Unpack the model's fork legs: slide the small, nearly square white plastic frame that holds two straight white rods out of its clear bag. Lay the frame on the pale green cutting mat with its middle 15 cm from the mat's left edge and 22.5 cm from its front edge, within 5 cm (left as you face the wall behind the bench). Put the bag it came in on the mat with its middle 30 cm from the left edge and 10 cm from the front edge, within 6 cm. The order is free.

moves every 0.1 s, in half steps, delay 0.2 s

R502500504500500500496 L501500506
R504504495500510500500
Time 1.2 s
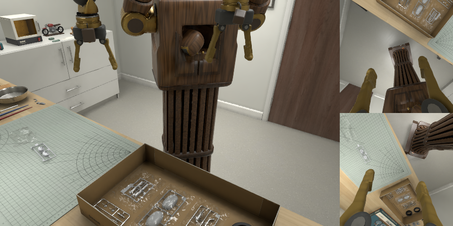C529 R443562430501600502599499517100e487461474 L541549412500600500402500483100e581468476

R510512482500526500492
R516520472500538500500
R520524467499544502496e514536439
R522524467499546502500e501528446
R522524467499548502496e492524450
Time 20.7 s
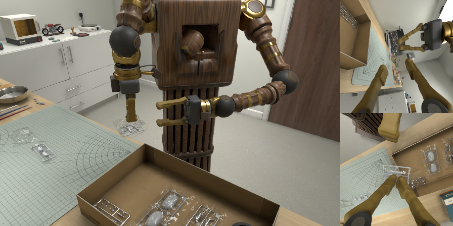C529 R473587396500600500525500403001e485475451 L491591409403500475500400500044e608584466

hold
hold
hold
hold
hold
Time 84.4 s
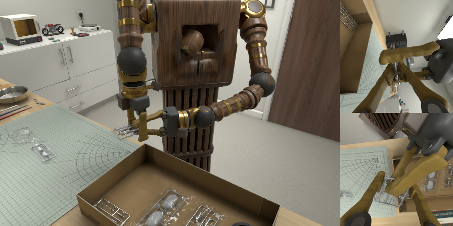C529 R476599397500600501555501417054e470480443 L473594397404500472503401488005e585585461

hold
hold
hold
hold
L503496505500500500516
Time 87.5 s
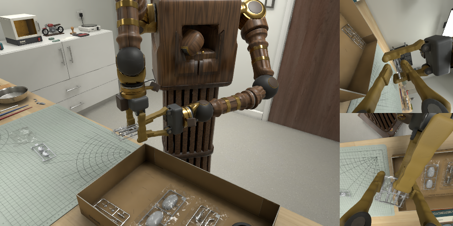C529 R476599395500600500556500417054e470480442 L479594395413500450497400506022e590589465

L500496503498500499500
L500496503498500499482
hold
hold
hold
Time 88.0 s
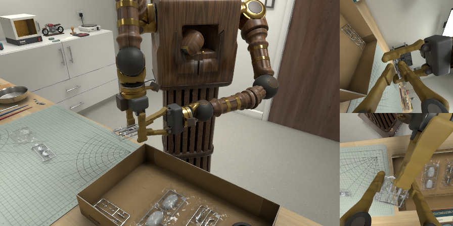C529 R476599395500600500556500417054e470480442 L479594395413500451497400506005e590588465

hold
hold
hold
hold
hold
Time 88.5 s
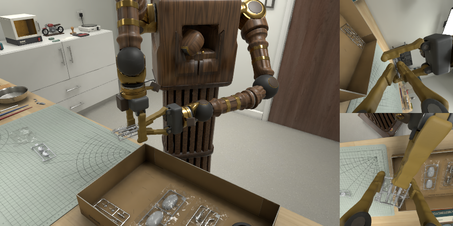C529 R476599395500600500556500417054e470480442 L479594395413500451497400506004e590588464

hold
hold
hold
hold
hold
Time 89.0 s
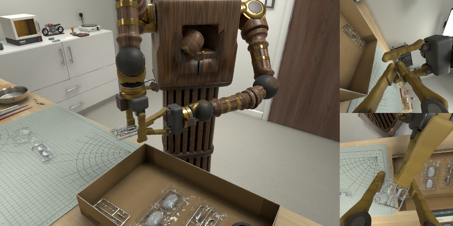C529 R476599395500600500555500417054e470480442 L479594395413500451497400506002e590588465

hold
hold
hold
hold
hold
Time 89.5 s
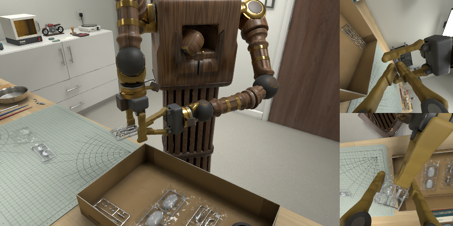C529 R476599395500600500556500417054e470480442 L479594395413500451497400506002e590588465

L502496504500500500528
hold
hold
hold
L499496504500500500525
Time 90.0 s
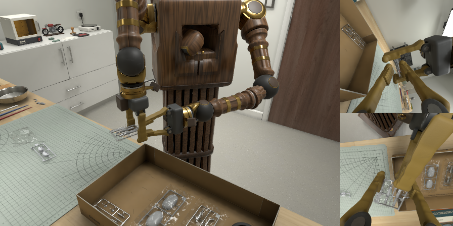C529 R476599395500600500556500417054e470480442 L479594395413500451497400506024e590588465

L508496509502502501500
L523496519507506504520
R499498504500486500500 L540498527512508505500
R500498503500462500500 L549498532513510506500
R500498503500432500500 L543498530513512506500
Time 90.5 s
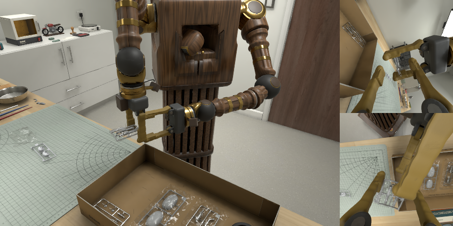C529 R476599395500600500556500417054e470480442 L481594396412500452498400503060e592588465

R499498504498408499500 L531496525514512509500
R499500504498390499500e452532476 L519496515511510506500
R499498504499378502500 L508496509
R499498504499374502500
R500498503499372502500
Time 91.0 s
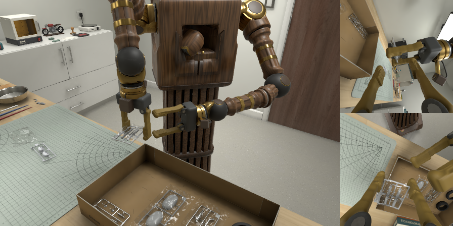C529 R476599395501600500593499463054e463481442 L489595401409500459503400493060e602588467

R499498504500372500500e442544473
R497498503500372500500
R497498503500374500500
R500500503498374499500
R502500504498372499500
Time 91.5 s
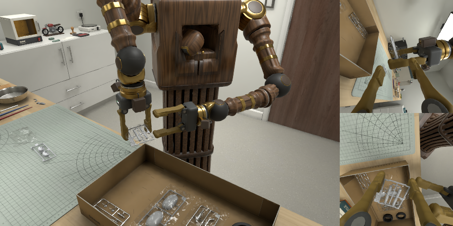C529 R476599395500600500582500557054e451484441 L489594401408500460503400493060e602587467

R500498503497372500500
R499498504499378502500e461556478
R499498504499388502500
R499498504500404500500
R499498504500422500500
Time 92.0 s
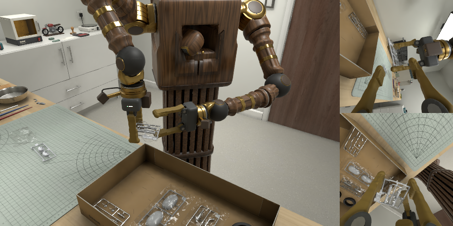C529 R476599395500600500502500600054e440489440 L489595401408500460503400493060e602588467

R499498504500446500500
hold
hold
hold
hold
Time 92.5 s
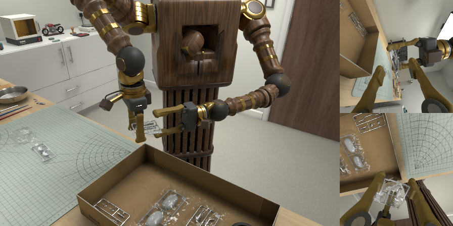C529 R476599395500600500457500590054e434493440 L489594401408500460503400493060e602588467

hold
hold
hold
hold
L492498501502500501488
L481500498502502501474
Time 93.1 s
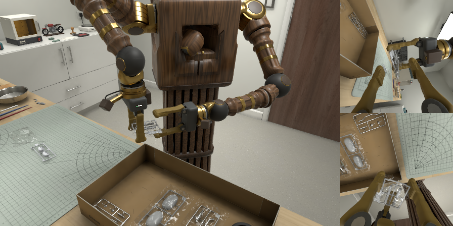C529 R476599395500600500457500590054e434494440 L489595401408500460503400493060e602588467

L478502495
L480502496
L488500498
L494498501
hold
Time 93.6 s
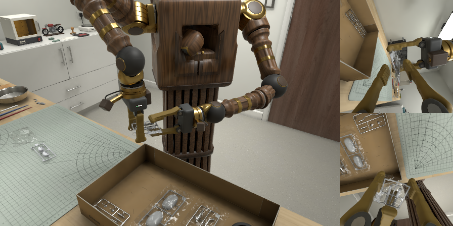C529 R476599395500600500457500590054e434493440 L486595400408500461504400492034e599588466

L499496504501500498486
hold
L500496503500500500500
hold
L499498504500500500480
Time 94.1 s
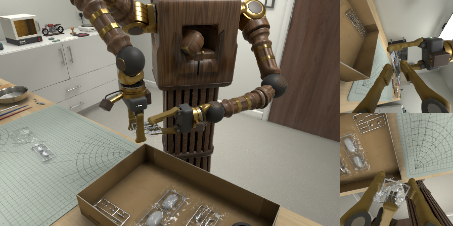C529 R476599395500600500457500590054e434493440 L485595399408500461503400491020e598588465

hold
hold
hold
hold
hold
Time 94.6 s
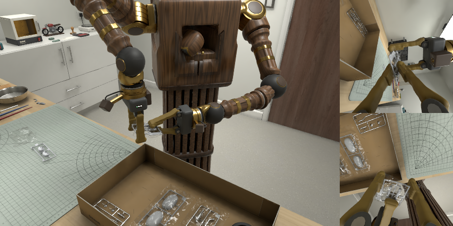C529 R476599395500600501457500590054e434494440 L485596399408501461503400491006e598588466

hold
L500490503
hold
hold
R504498508
R508498509
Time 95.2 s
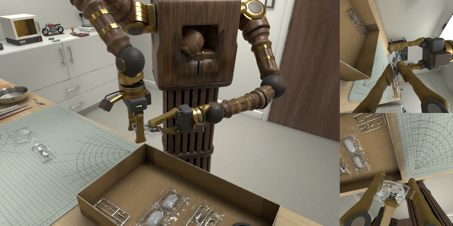C529 R476599395500600500457500590054e434494440 L485596399408500461503400491005e598588466

R511498512
R515496513
R515496513
R515496513
R511498512
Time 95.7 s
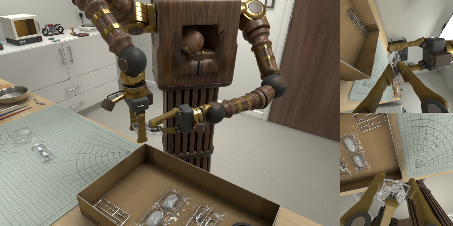C529 R477599395500600500457500590054e435493440 L486596400408500461503400491005e598588466

hold
hold
hold
hold
hold
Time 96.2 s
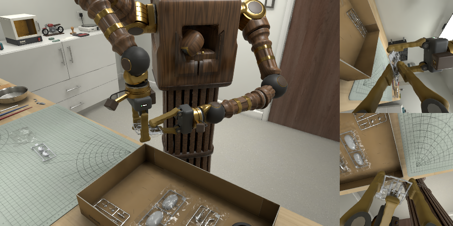C529 R479599396500600500457500590054e437493439 L486596400408500461503400491005e599588466

hold
hold
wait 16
R502496507500498500513
R503496505500498500518
R506498502
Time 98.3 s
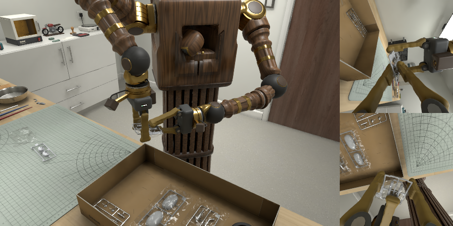C529 R479599396500600500457500590056e437493439 L486596399408500461504400491005e598588466

R509500502499500502500
R510500503
R511500506
hold
hold
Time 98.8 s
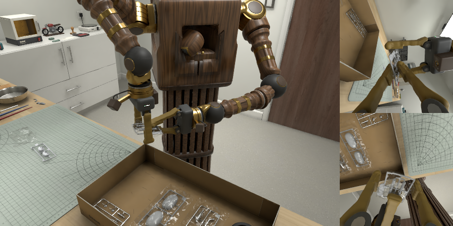C529 R481599396500600500457500590072e438493439 L485596399408500461504400491005e598588466

R501498506
R501498506500500500495
hold
hold
hold
hold
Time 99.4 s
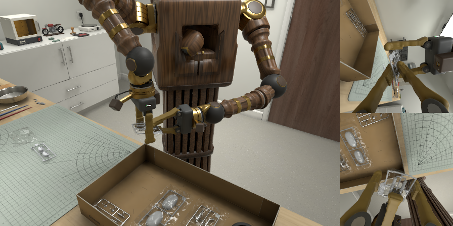C529 R482600396500600500457500590067e439493438 L485596399408500461504400491005e598588466

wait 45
R499498504498500499490
hold
hold
hold
R514494486497500500500
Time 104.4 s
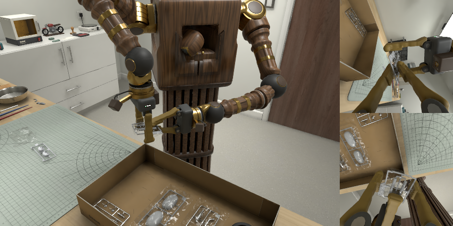C529 R481600398500600501457499590063e439493438 L484596401407500462503400491005e598588466

R524498481499500502492
R528498482
R533498478
R539498475
R543502470
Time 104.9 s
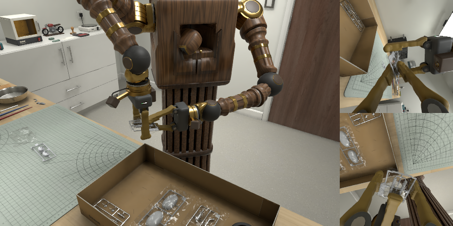C529 R479600401499600501458499591063e439493438 L482596404407501463503400491006e597588466

R543506463
R543510448
R544514443
R542504468
R537496489
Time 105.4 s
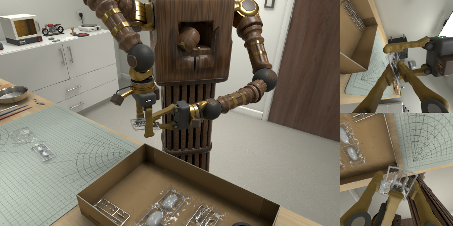C529 R482600402499600501458499591062e443497435 L484596404407501463502400491006e595588465

hold
hold
hold
hold
L513480487
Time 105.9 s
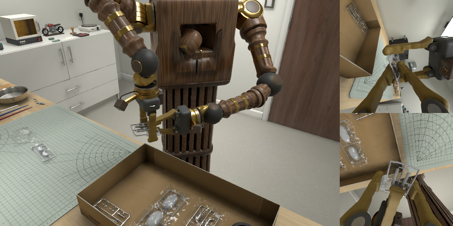C529 R484601400499600502458497591062e443494436 L484598401407502462502401490006e597589466

R524494484495498496504
R523498478
hold
hold
hold
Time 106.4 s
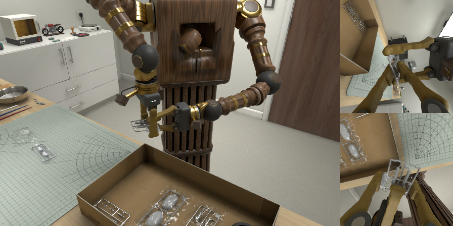C529 R484600403499600501458499591062e443494436 L484596404407501462502400491006e597588466

hold
hold
hold
hold
L511488480
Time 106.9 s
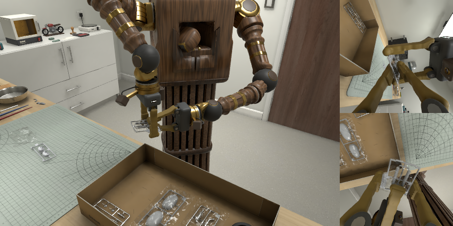C529 R485600402500600501458499591062e445497434 L484596403407501462502400491006e595588465

hold
hold
hold
hold
hold
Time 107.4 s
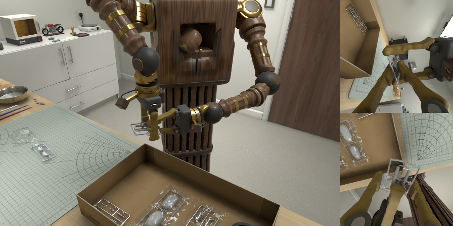C529 R485601400499600502458498591062e444495435 L484597401408501462503401490006e596588466

hold
hold
hold
hold
hold
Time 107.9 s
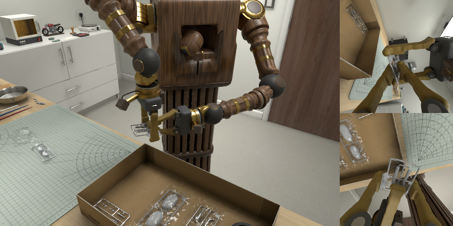C529 R485601400499600502457498590062e443492437 L484597401407501462503401490006e597588466

hold
hold
hold
hold
hold
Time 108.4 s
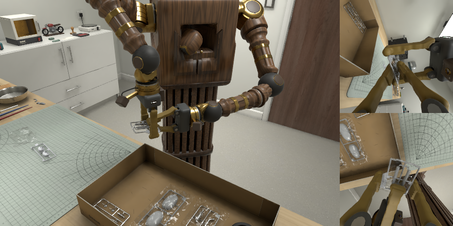C529 R485600402499600501457498590062e443492437 L484596403407501462503400491006e597588466

hold
hold
hold
hold
hold
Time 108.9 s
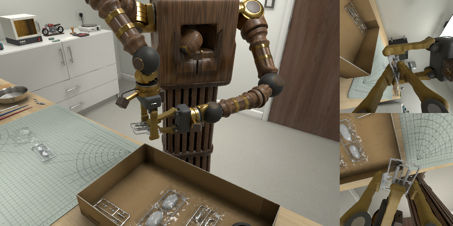C529 R485600401499600502457498590062e443493437 L484597402407501462503400491006e597588466

hold
hold
hold
hold
hold
